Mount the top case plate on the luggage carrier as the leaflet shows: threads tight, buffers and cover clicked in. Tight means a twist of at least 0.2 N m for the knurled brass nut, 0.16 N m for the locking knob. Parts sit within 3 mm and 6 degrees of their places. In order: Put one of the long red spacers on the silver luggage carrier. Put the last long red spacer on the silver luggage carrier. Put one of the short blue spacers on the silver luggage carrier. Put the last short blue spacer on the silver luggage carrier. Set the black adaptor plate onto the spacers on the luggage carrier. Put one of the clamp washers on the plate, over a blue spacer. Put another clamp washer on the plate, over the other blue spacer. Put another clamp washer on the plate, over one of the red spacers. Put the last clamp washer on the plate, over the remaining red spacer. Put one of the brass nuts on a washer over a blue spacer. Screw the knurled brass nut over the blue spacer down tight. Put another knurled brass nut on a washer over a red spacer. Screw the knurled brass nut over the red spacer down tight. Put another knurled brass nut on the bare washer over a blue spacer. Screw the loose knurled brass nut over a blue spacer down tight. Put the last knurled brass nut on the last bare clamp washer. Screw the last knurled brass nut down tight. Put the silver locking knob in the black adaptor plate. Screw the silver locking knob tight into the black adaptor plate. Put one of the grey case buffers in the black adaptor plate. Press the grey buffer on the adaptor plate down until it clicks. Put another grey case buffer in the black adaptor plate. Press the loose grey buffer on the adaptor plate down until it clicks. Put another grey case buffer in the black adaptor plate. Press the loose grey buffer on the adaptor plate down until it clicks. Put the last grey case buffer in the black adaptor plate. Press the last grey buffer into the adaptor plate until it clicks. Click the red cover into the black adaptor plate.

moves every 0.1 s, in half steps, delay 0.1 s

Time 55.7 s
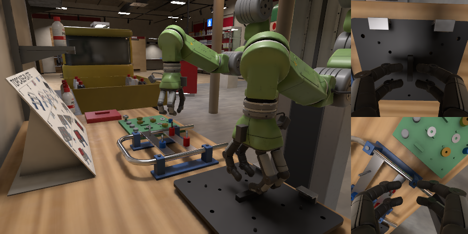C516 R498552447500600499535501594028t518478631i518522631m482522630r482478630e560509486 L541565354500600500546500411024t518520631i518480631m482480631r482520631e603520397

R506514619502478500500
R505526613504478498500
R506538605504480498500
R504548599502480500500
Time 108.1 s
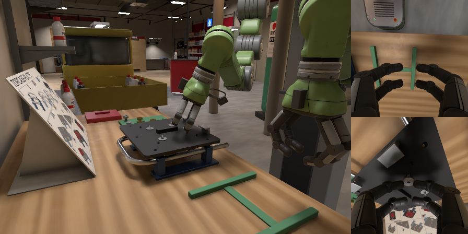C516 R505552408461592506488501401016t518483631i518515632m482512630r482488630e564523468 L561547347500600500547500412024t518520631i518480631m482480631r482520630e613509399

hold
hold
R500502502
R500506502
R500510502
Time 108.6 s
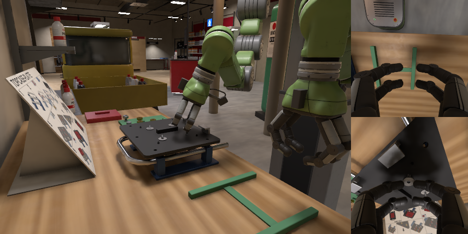C516 R505552409461592506488501401016t518483631i518515632m482512630r482488630e564523468 L561547347500600500547500412024t518520631i518480631m482480631r482520630e613509399

R502514502
R502518502
R500518502
R502512502
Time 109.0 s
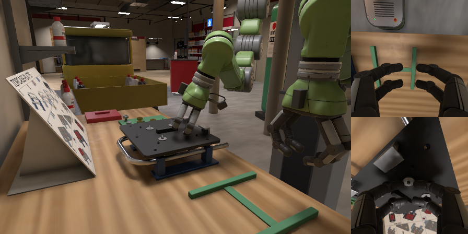C516 R505556409461592506487501401016t518483631i518515632m482512630r482488630e564524469 L561547347500600500547500412024t518520631i518480631m482480631r482520630e613509399

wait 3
Rt500501499i500498499
Rt500499500i500499500
Ri500501500m500501500r500499500
Rt500498500i500502500m500502500r500498500
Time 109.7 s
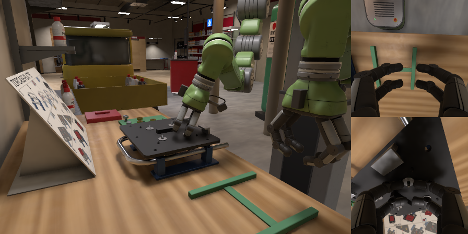C516 R505557408461592505488501401016t518483631i518515631m482512630r482488630e564524469 L561547347500600500547500412024t518520631i518480631m482480631r482520630e613509399

Rt500497500i500504500m500503500r500497500
R500500502t500496500i500504500m500504500r500496500
Rt500492501i500509500m500509500r500491500
Ri500509500
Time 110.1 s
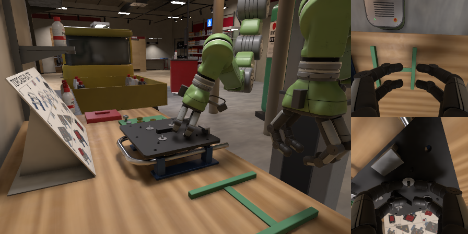C516 R505557408461592505488501401021t518480631i518517631m482515630r482485630e564524469 L561547347500600500547500412024t518520631i518480631m482480631r482520630e613509399

Rt500494501i500508500
Rt500497500i500505500r500497501
hold
hold
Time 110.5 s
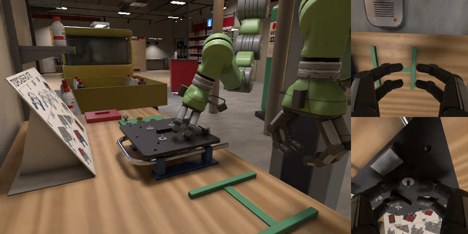C516 R505557408461592506488501401036t518474631i518526630m482523630r482478630e564524469 L561547347500600500547500412024t518520631i518480631m482480631r482520630e613509399

R502484504t500501500i500501501
R502458504t500503500i500500501
R497440512t500504500i500498500m500498500r500502499
R493438529t500505499i500494498m500495499r500506498
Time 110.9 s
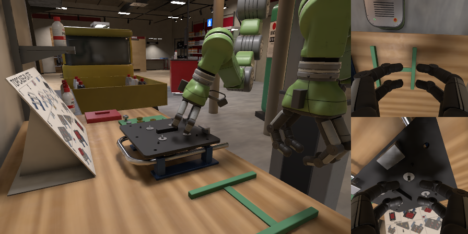C516 R505550409461592505488500401035t518476631i518526631m482523630r482477631e564522468 L561547347500600500547500412024t518520631i518480631m482480631r482520630e613509399

R491452551500498500500t500501500i500499500m500500501r500500499
R487474573i500498500r500498500
R485490567500500500500i500500501m500503501
R492498535r500498501
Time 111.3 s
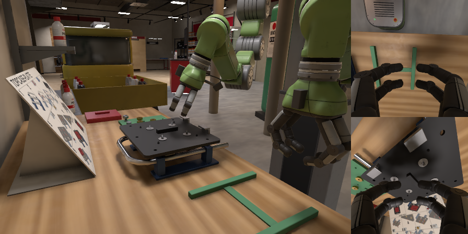C516 R503543420461592504489500401031t518477631i518523630m482522631r482478630e564522473 L561547347500600500547500412024t518520631i518480631m482480631r482520630e613509399

hold
hold
hold
R502498502
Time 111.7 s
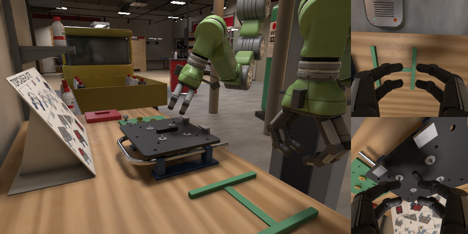C516 R502543422461592505488500401031t518477631i518523631m482523631r482477631e564523475 L561547347500600500547500412024t518520631i518480631m482480631r482520630e613509399

hold
Rt500495506i500506506m500506506r500494506
Rt500479515i500521515m500521515r500479515
Rt500462516i500539516m500539516r500461516
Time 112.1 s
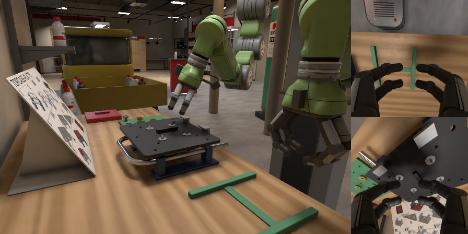C516 R502543422461592505488500401045t518470638i518531638m482530638r482469638e565522475 L561547347500600500547500412024t518520631i518480631m482480631r482520630e613509399

Rt500459509i500542509m500543509r500457509
Rt500472502
Rt500486499
Ri500505499m500504499r500496499
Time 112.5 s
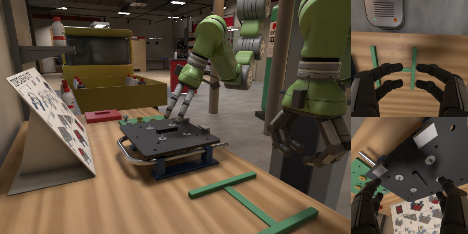C516 R502543422461592505488500401126t518430648i518571647m482572647r482428647e564522475 L561547347500600500547500412024t518520631i518480631m482480631r482520630e613509399

Rt500498499
R500500504t500503499i500497500m500498500r500503500
R499498514500492498500t500509500i500491500m500492500r500508500
R495494526498484496500t500512500i500488500m500489500r500512500
R495494534498480496500t500510500i500489500m500489500r500511500
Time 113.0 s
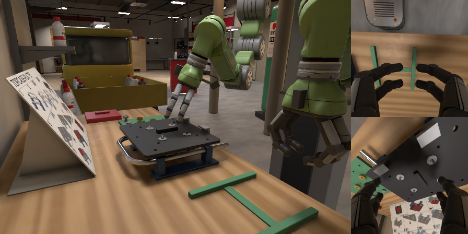C516 R502543424462592503492500400118t518433647i518567647m482568647r482432647e565523476 L561547347500600500547500412024t518520631i518480631m482480631r482520630e613509399

R492494535501478494500t500507500i500489500m500490500r500511500
R492494537501476494500t500505500i500489500m500490500r500511500
R492496537501474494500t500504500i500489500m500490500r500511500
R492496541501472492500t500505500i500489500m500490500r500511500
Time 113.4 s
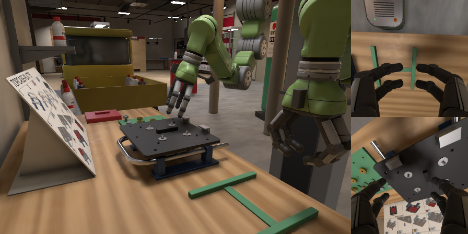C516 R500542432466594496512500401092t518444647i518552647m482553647r482448647e565523483 L561547347500600500547500412024t518520631i518480631m482480631r482520630e613509399

R492496543503470492500t500507500i500489500m500490500r500511500
R490494545503468492500t500508500i500489500m500489500r500511500
R490496545503468492500t500509500i500488500m500489500r500512500
R491502545503468492500t500509500i500488500m500489500r500512500
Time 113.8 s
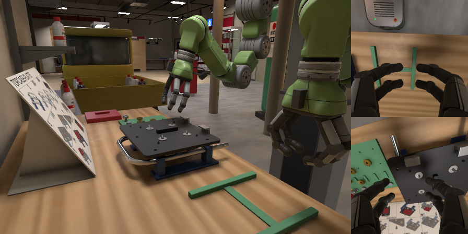C516 R498541439472596491531500405073t518451647i518541647m482543647r482459647e565523486 L561547347500600500547500412024t518520631i518480631m482480631r482520630e613509399

R492506543505468492500t500509500i500488500m500488500r500512500
R492508543505468492500t500508500i500488500m500488500r500512500
R492508543505468492500t500511500i500487500m500487500r500513500
R492510541505468492500t500512500i500488500m500487500r500512500
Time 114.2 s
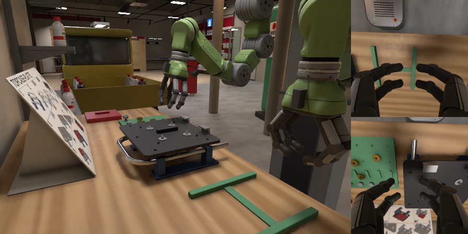C516 R496543449482597487555500417044t518464647i518524647m482527647r482476647e565521491 L561547347500600500547500412024t518520631i518480631m482480631r482520630e613509399

R492514541507468493500t500513499i500494499m500492499r500506499
R492516539507468495500t500513499i500495499m500493499r500505499
R492518539507468495500t500502499i500497499r500503499
R492518539507468495500t500503499i500491498m500491498r500509498
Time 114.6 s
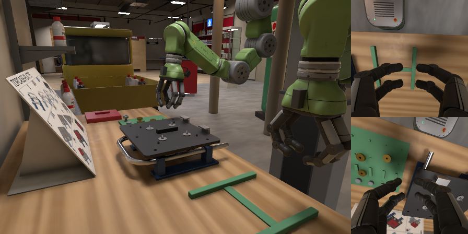C516 R495546456489599488571500430023t518478646i518517646m482518647r482483646e565519492 L561547347500600500547500412024t518520631i518480631m482480631r482520630e613509399

R492520537507468495500t500504500i500499500m500498500r500501500
R492522535508466497500t500504501
R492524535508466497500t500503501
R494524536508468497500t500501500i500500501m500499500r500500501
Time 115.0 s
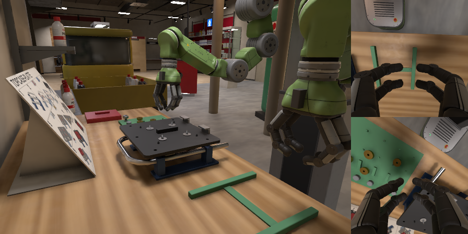C516 R493551464495599491586500449017t518481647i518514646m482515646r482485646e564517494 L561547347500600500547500412024t518520631i518480631m482480631r482520630e613509399

R495524534508470497500t500504498i500494498m500494498r500506498
R493524531508472499500t500502500i500501500m500501500r500499500
R493522527506474499500
R495518526506478499500
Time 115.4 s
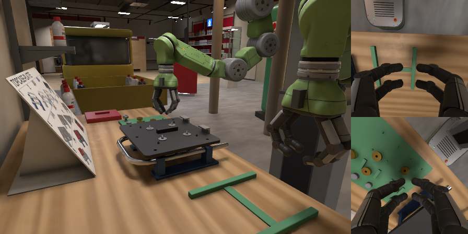C516 R491557472499600496596500471014t518484646i518514646m482514646r482486646e563516495 L561547347500600500547500412024t518520631i518480631m482480631r482520630e613509399

R498516524506482501500m500502501r500498501
R498516524504484500500
R498516522504486500500
R499508514502492500500
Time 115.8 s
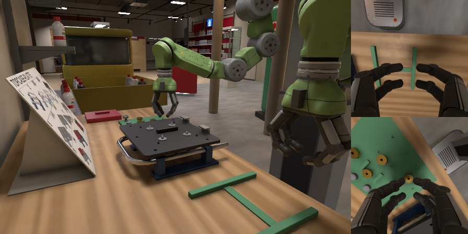C516 R490560476500600499599500483016t518484647i518516646m482516647r482484647e563516496 L561547347500600500547500412024t518520631i518480631m482480631r482520630e613509399

hold
hold
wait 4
R504500500
hold
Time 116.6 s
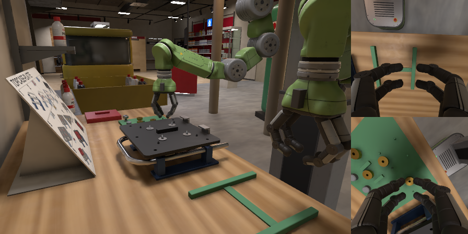C516 R490561477500600499599500484016t518484647i518516646m482516647r482484647e563517496 L561547347500600500547500412024t518520631i518480631m482480631r482520630e613509399

hold
hold
R500516500
R500534500
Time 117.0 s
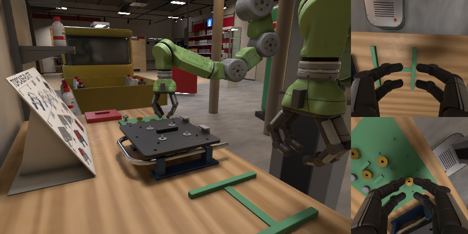C516 R490561477500600499599500484016t518484647i518516646m482516647r482484647e563517496 L561547347500600500547500412024t518520631i518480631m482480631r482520630e613509399

R502540500
R502536500
R502530500
R502524500
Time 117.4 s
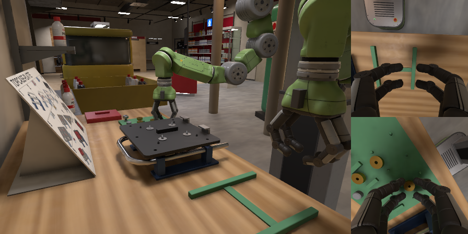C516 R490570477500600500599500484016t518484647i518516646m482516647r482484647e564521496 L561547347500600500547500412024t518520631i518480631m482480631r482520630e613509399

R502512502
hold
hold
hold
Rt500505500i500496501m500495500r500505500
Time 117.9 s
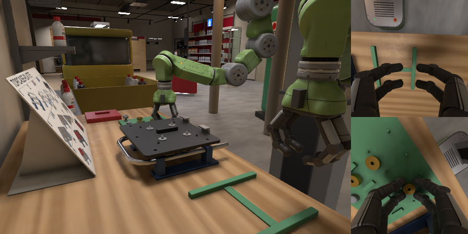C516 R490572477500600499599500484016t518484647i518516646m482516647r482484647e564521496 L561547347500600500547500412024t518520631i518480631m482480631r482520630e613509399

hold
Rt500505500i500495500m500495500r500505500
Rt500505500i500494500m500494500r500506500
Rt500505500i500494500m500495500r500505500
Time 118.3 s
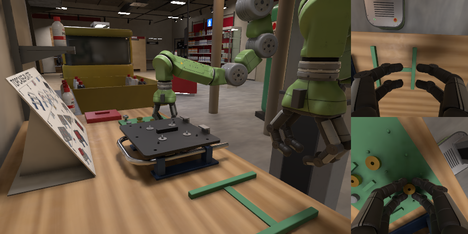C516 R490572477500600500599500484007t518489647i518512647m482511647r482489647e564521496 L561547347500600500547500412024t518520631i518480631m482480631r482520630e613509399

Rt500505500i500494500m500494500r500506500
R502488496500492500500t500502499i500497499m500497499r500503499
R501466486500478500500t500504497i500493496m500493496r500507496
R501442468500454500500t500507496i500489494m500488494r500512494
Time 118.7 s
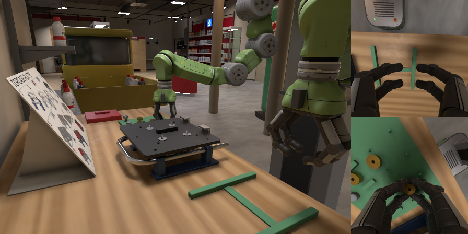C516 R491570476500600500599500488000t519492647i518508647m482508647r482492647e564521496 L561547347500600500547500412024t518520631i518480631m482480631r482520630e613509399

R503428446500426500500t500509496i500487494m500487494r500513494
R505426424500404500500m500488494r500512494
R505430410500394500500
R504444402500390500500m500488494r500512494
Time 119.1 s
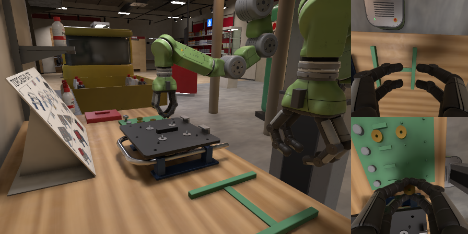C516 R491554461500600500585500552000t519494646i518506646m482506646r482494646e559511491 L561547347500600500547500412024t518520631i518480631m482480631r482520630e613509399

R504458394500388500500
R505472386498388500500
R506486382498388500500
R506494382498388500500
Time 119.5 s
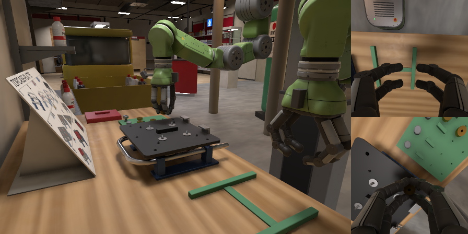C516 R491548437500600501521499598000t519494646i518506646m482506646r482494646e553502480 L561547347500600500547500412024t518520631i518480631m482480631r482520630e613509399

R506498382498386500500
R504498382498388500500
R504500382496388502500
R504504394496400502500
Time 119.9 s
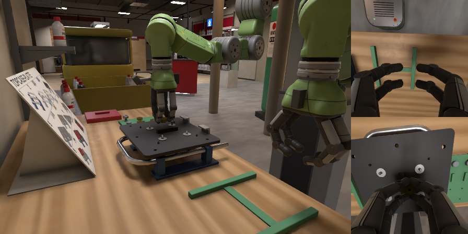C516 R492548415501600502451499587000t519494646i518506646m482506646r482494646e548497469 L561547347500600500547500412024t518520631i518480631m482480631r482520630e613509399

R504510414496424502500
R502510442496452502500
R500504476
R500500498498496500500
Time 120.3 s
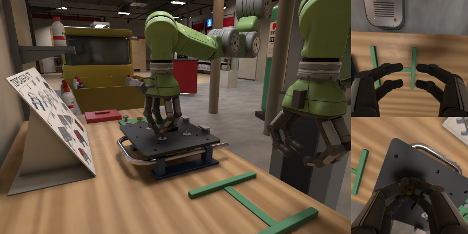C516 R493550399500600501416500554000t519494646i518506646m482506646r482494646e543491457 L561547347500600500547500412024t518520631i518480631m482480631r482520630e613509399

R499500506498500500500
hold
hold
R500504502
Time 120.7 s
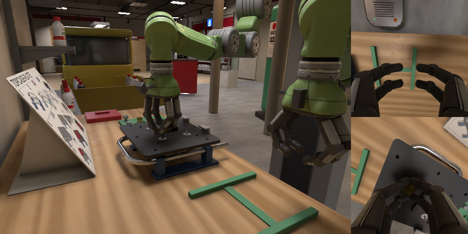C516 R492550399500600500416500554000t519494646i518506646m482506646r482494646e543491457 L561547347500600500547500412024t518520631i518480631m482480631r482520630e613509399

R500508502
R502510502
R502506504
hold
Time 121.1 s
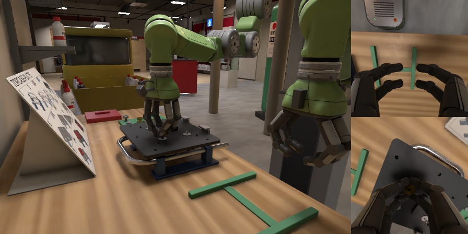C516 R492552399500600500416500554000t519494646i518506646m482506646r482494646e543492457 L561547347500600500547500412024t518520631i518480631m482480631r482520630e613509399

R500500502
hold
hold
R502504502t499511495i500484492m500483492r500517492
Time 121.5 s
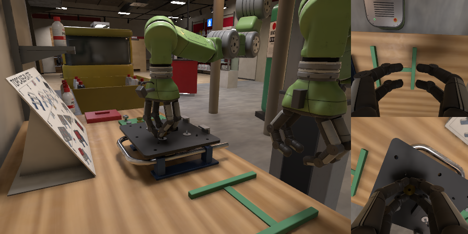C516 R492552399500600500416500554000t519494646i518506646m482506646r482494646e543492457 L561547347500600500547500412024t518520631i518480631m482480631r482520630e613509399

R502508502500508500500t499512494i500483491m500482491r500518491
R502506504500546500500i500482491
R502500502500588502500t500512494
R502500502500610502500
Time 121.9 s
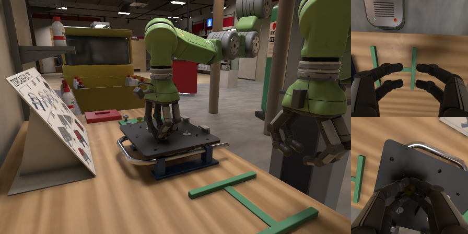C516 R492553399500600500437500578000t519494646i518505646m482506646r482495646e543494457 L561547347500600500547500412024t518520631i518480631m482480631r482520630e613509399

R502500502498614500500
R502500502498614500500
R502498502500614500500
R502498502500614500500
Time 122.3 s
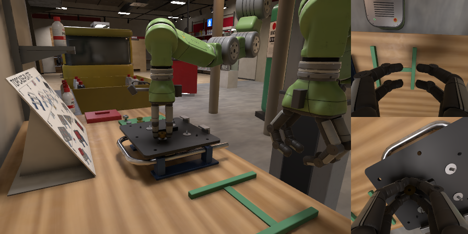C516 R492553399500600500504500600000t519495646i518505646m482506646r482495645e543497457 L561547347500600500547500412024t518520631i518480631m482480631r482520630e613509399

R502500502500614500500
R502500502500614500500
R502500502500614500500
R502500502500616500500
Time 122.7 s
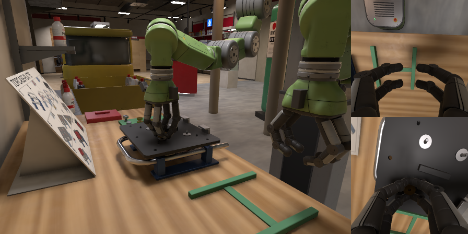C516 R492553399500600500582500557000t519494646i518505646m482506646r482495646e543501457 L561547347500600500547500412024t518520631i518480631m482480631r482520630e613509399

R502500502500616500500
R502500502498614500500
R500498502498614500500m500481491r500518491
R500498502500614500500
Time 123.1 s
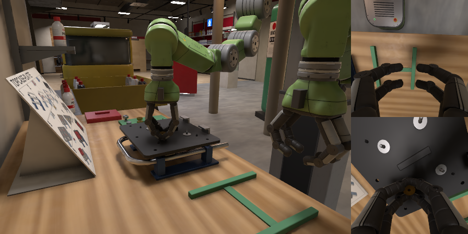C516 R492554399499600500599500487000t519496645i518503645m482506646r482495645e543503456 L561547347500600500547500412024t518520631i518480631m482480631r482520630e613509399

R500498502500614500500
R500498502500616500500m500481490
R500498502500616500500
R500498504500614500500
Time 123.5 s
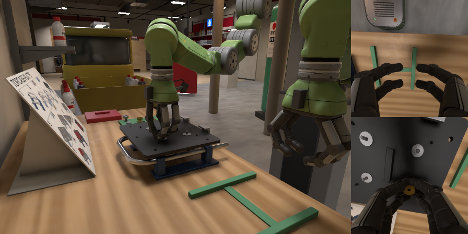C516 R492554399500600500557500418000t519496645i518503645m482506646r482495646e543506456 L561547347500600500547500412024t518520631i518480631m482480631r482520630e613509399

R500500504498614500500
R502500504498614500500
R502498504500614500500
R502498502500614500500
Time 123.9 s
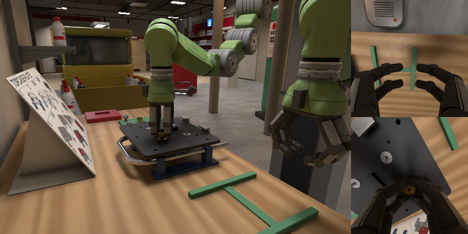C516 R492554399500600500469500405000t519496645i518503645m482503645r482497645e542508456 L561547347500600500547500412024t518520631i518480631m482480631r482520630e613509399

R502498502498614500500
R502498502498614500500
R502498502500608500500
R502498502500570500500t499511494
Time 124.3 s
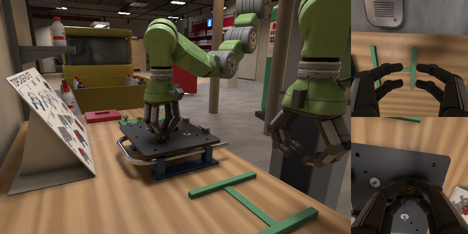C516 R492554399500600500414500449000t519496645i518502645m482503645r482498645e542509455 L561547347500600500547500412024t518520631i518480631m482480631r482520630e613509399

hold
hold
Ri500485492
Rt499511495
R502498502500498500500t499506497i500491495m500490495r500509495
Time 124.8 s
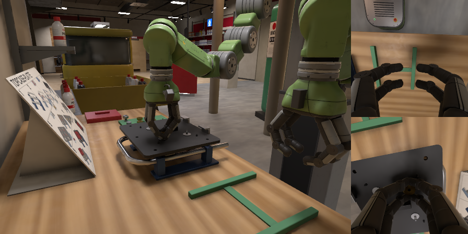C516 R492554399500600500405500468000t519496645i518502645m482503645r482497645e542509455 L561547347500600500547500412024t518520631i518480631m482480631r482520630e613509399

R502496502500494500500t499497500i500503499m500502499r500498499
R502496502500492500500t499490501i500511501m500510501r500489501
R502496502500484500500t499489502i500513502m500512502r500488502
R502496502500448500500t499489502i500513503m500512503r500487503
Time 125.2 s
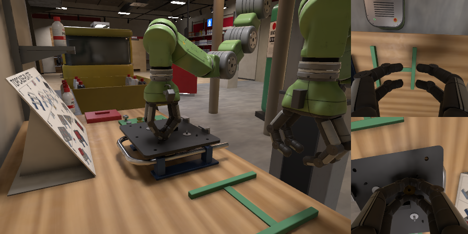C516 R492554399500600500406500465000t519494645i518505644m482505644r482495644e542509455 L561547347500600500547500412024t518520631i518480631m482480631r482520630e613509399

R504498502500408500500t500495501r500491502
R502498502500388500500t500499500i500502500m500502500r500497500
R500498502500382500500t500502500i500499500m500499500r500501500
R500500504500382500500i500498500r500503500
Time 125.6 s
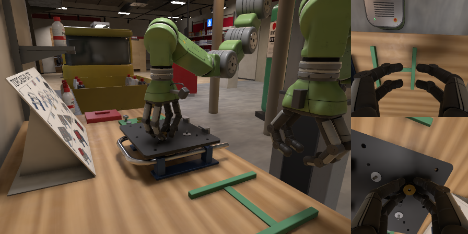C516 R492553399500600500448500414016t518484647i518516647m482516647r482483647e542508455 L561547347500600500547500412024t518520631i518480631m482480631r482520630e613509399

R502500504500382500500
R502498502500382500500
R502498502500382500500
R502496502500384500500
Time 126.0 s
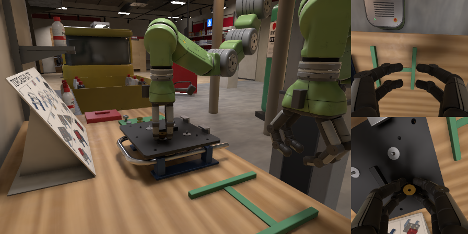C516 R492554399500600500521500402013t518486647i518515647m482515647r482485647e542507456 L561547347500600500547500412024t518520631i518480631m482480631r482520630e613509399

R502498504500384500500
R500500502500382500500
R500498502500382500500
R502498502500382500500
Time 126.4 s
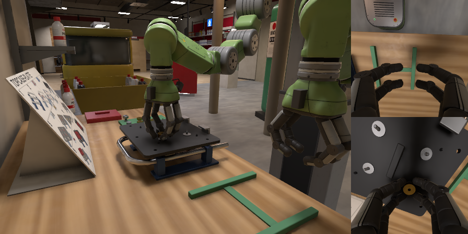C516 R492553399500600500592500460013t518486647i518515647m482515647r482486647e542505456 L561547347500600500547500412024t518520631i518480631m482480631r482520630e613509399

R502498504500384500500
R502498502500384500500
R502498502500384502500
R502500502500382500500
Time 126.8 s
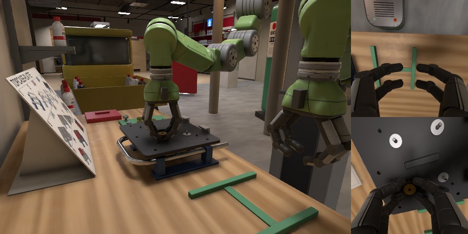C516 R492553399500600500590500543013t518486647i518515647m482515647r482486647e543502456 L561547347500600500547500412024t518520631i518480631m482480631r482520630e613509399

R502498504500382500500
R502496502500382500500
R502498502500382500500
R502500502500384500500
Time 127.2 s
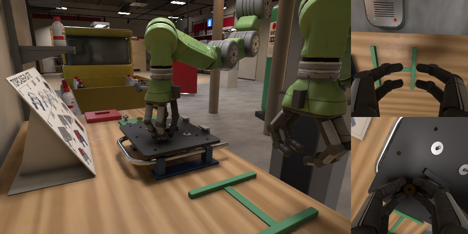C516 R492553399500600500527500596013t518486647i518515647m482515647r482486647e543499456 L561547347500600500547500412024t518520631i518480631m482480631r482520630e613509399

R500500504498384500500
R502498504498382500500
R500498504500382500500
R502498502500382500500
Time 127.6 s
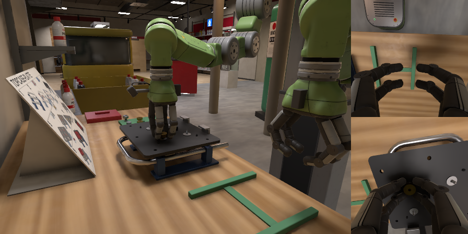C516 R492553399500600500446500584013t518486647i518515647m482515647r482486647e543496457 L561547347500600500547500412024t518520631i518480631m482480631r482520630e613509399

R502498502500390500500
R502498502500430500500
R502498502500474500500
hold
